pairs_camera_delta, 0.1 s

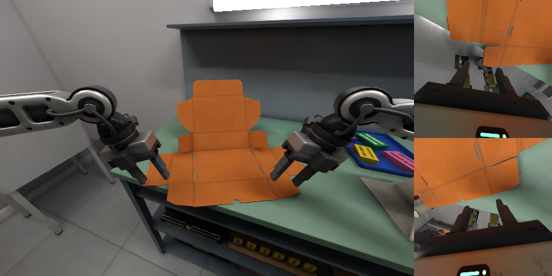R 207 104 359, -31 78 55, 95 27 15, 58. L -141 102 365, 30 79 53, 95 -24 -18, 58. Base. Head 0 35. Camera 1240, 0 -82 -57

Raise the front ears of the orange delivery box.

R: position x=+7 y=+14 z=+9 rotation rx=-0.5 ry=+5.9 rz=-8.7 | L: position x=-8 y=+12 z=+8 rotation rx=+0.0 ry=-5.9 rz=+8.7 | head pan=+0.1 tilt=-0.2
